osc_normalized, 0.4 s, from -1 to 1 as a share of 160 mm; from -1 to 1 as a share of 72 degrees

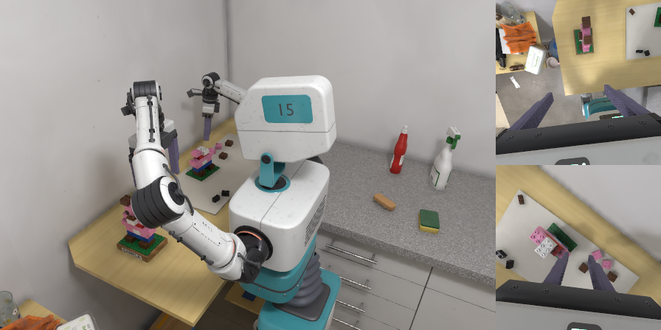R 596 -461 151, 11 6 -99, 45 -89 -1, 48. L 331 173 379, 0 0 -100, 0 -100 0, 128. Base. Camera -286 838 1004, 39 -74 -55, -89 -46 0

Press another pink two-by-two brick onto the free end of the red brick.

[0.057, -0.381, -0.104, 0.005, -0.083, -0.554, 0.25, 0.000, 0.000, 0.000, 0.000, 0.000, 0.000, -1.00, 0.000, 0.000, 0.000]
